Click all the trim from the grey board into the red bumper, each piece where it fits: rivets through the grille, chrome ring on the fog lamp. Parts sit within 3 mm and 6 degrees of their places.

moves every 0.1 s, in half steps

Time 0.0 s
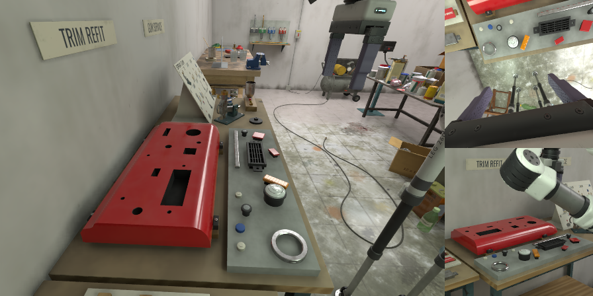C530 R558520359497600497499503600110e602491287

R500500500500500500460
R491514497500500502460
R477536496501500504460
R460562495500500510500
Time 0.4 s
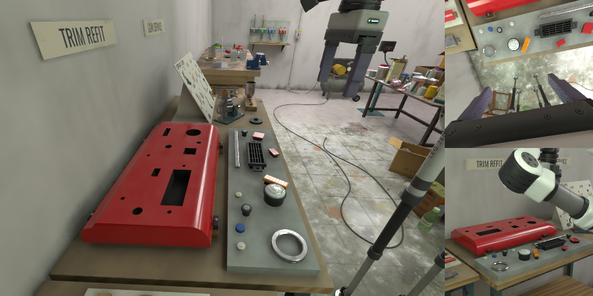C530 R555525359495600498499502600106e602492286

R450582493501500514500
R446594491501500518466
R445598490502500520500
R450602491502502522500
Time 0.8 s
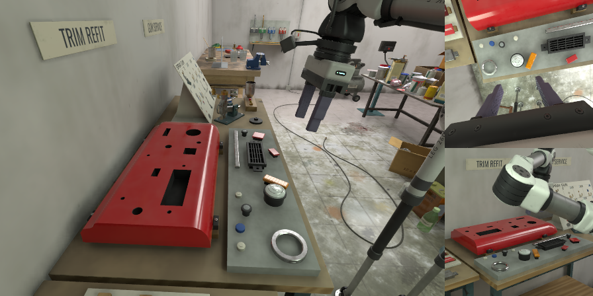C530 R543545357482598498499502600065e600501283

R454604492502502524500
R460606493502500524500e500558480
R466606494502500522500e499560482
R475598496501502518500
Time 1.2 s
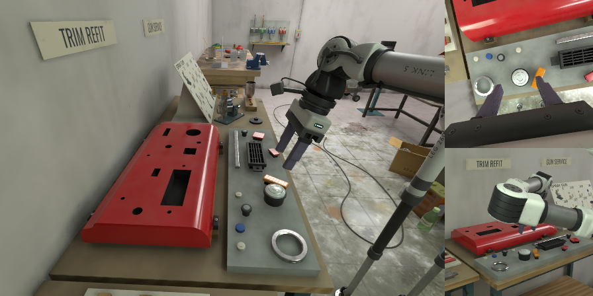C530 R535568355467594499499501600065e599513278

R484584499501500514500
R492566499502500510500
R496546501
R500528498500500502500
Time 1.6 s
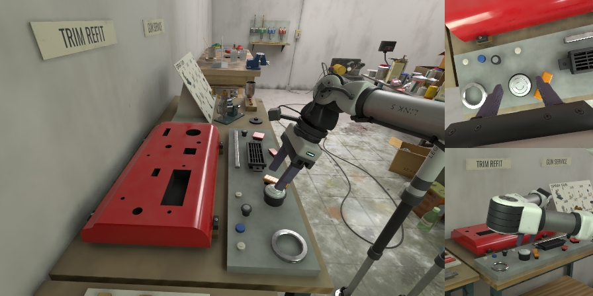C530 R533580355461592500500500600065e599520277

R500514500
hold
R500500500
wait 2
R500502500
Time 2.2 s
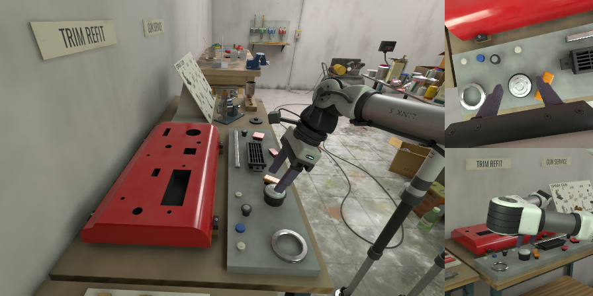C530 R533581355461592500499500600065e599521277

R498514498500500502500
R497526496
R500530498
R500524500
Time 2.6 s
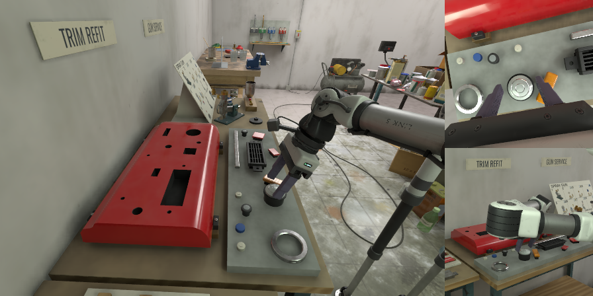C530 R533587355460592500499500600065e599524276

R500518500
R500510500
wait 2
R500500500500500500460
R500500500500500500460
R500500500500500500460
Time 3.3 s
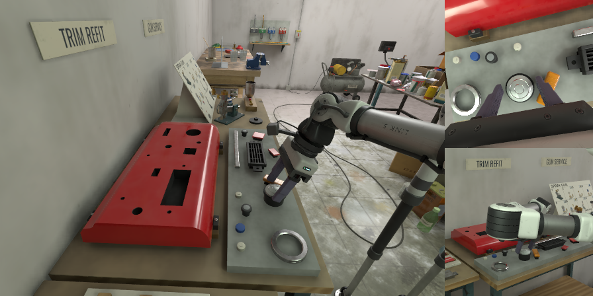C530 R533588355460592500499500600065e599525276

hold
R500500500500500500460
R500500500500500500460
R500500500498500500490
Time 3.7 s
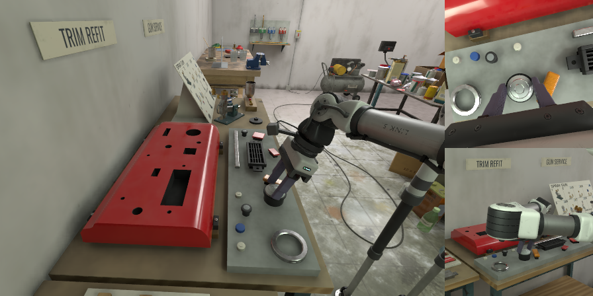C530 R533588355460592500499500600050e599525276

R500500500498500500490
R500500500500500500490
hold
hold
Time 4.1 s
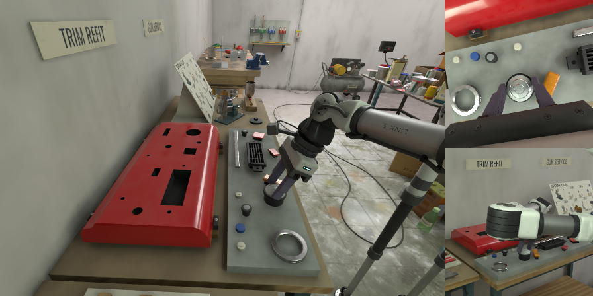C530 R533588355460592499499500600050e598525276

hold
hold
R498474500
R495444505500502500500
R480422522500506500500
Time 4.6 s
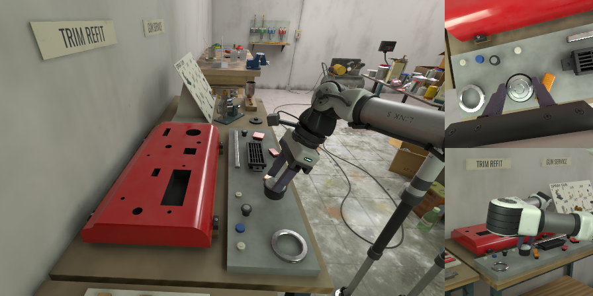C530 R532581356460592500500500600051e599522277

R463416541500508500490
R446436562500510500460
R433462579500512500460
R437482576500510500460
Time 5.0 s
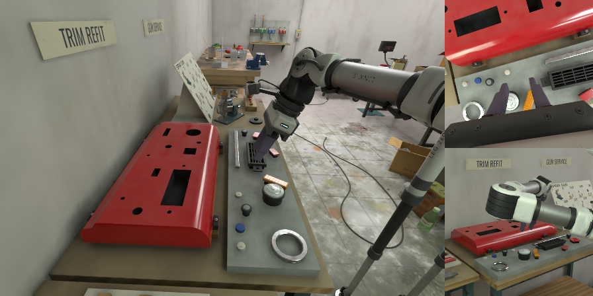C530 R520569370461592503508500600035e586515286

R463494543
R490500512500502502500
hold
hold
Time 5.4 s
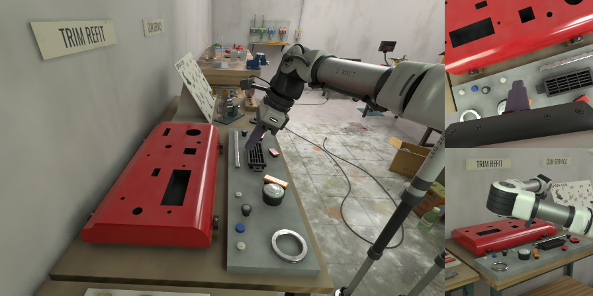C530 R517568373460592504510500600000e580515290

hold
R517500481500498500540
R535500457500494500540
R553506434500490500540
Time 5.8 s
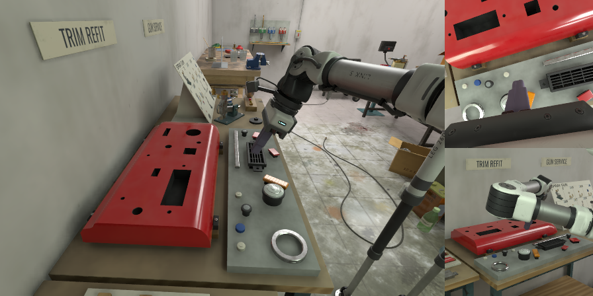C530 R522569367460592502507500600000e584515287

R560518426500490500540
R552538438500490500540
R533554459500490498540
R517552481500494498533
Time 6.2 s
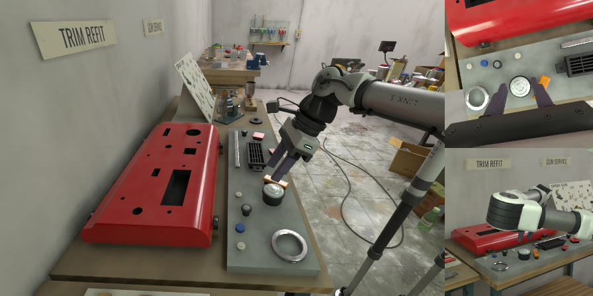C530 R531577356460592500500500600054e598518278

R507540493
R502522498
R500510500
R500502500500498500500
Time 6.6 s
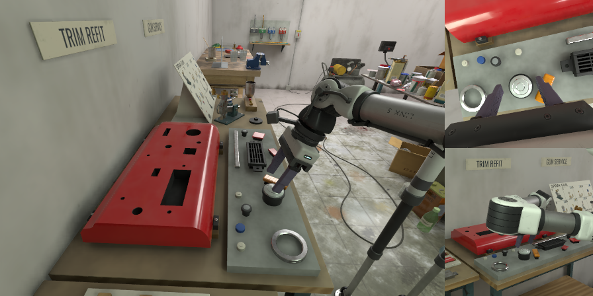C530 R532582355460592499499500600065e598521277

hold
R500500500500500500500
hold
R498502500
R498512500
R500524500
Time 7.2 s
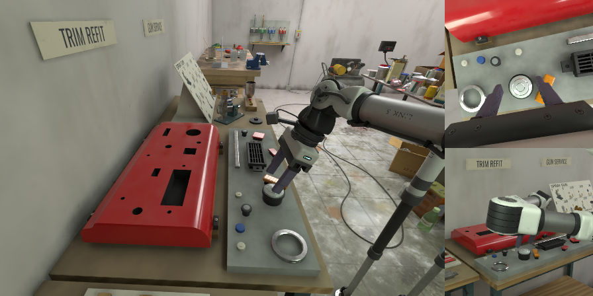C530 R532582355460592499499500600065e598522277

R500530500
R500526500
R500518500
R500508500
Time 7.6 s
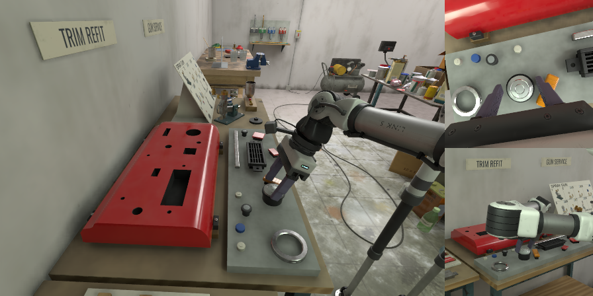C530 R532588355460592499499500600065e597524277

R502504500
hold
R500500500500500500460
R500500500500500500460
R500500500500500500460
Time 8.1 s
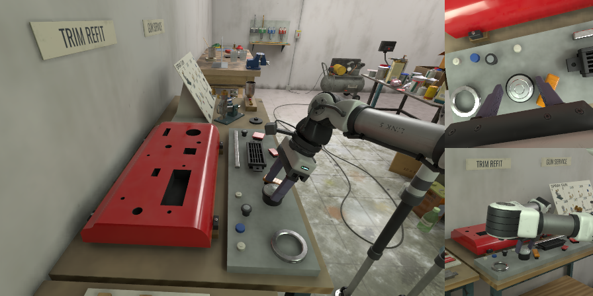C530 R532588355460592499499500600065e597525277

hold
hold
R500500500500500500460
R500500500500500500490
R500500500500500500490
R500500500500500500490
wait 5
